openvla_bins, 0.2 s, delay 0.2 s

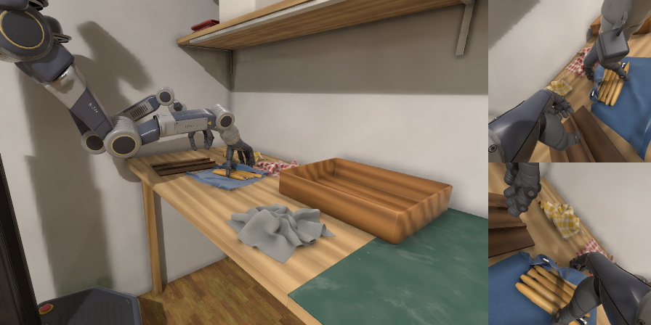R -28 26 993, -1 96 26, 52 -22 82, 96, tips 15 -12 123, 22 106 124, 4 106 126, -13 107 121, -28 103 103. L -173 -64 1058, 5 96 28, -93 14 -34, 34, tips 15 -22 125, 21 -72 126, 4 -71 125, -13 -72 122, -27 -74 109. Base. Camera 1070, 1 -96 -27

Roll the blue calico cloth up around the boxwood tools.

128 128 128 128 128 128 255 128 128 128 128 128 128 128 128 128 128 128 128 128 128 128 128 128 128 128 128 128 91 128 128 128 128 128 128 128 128 128 128 128 128 128 128 128 128 128 128
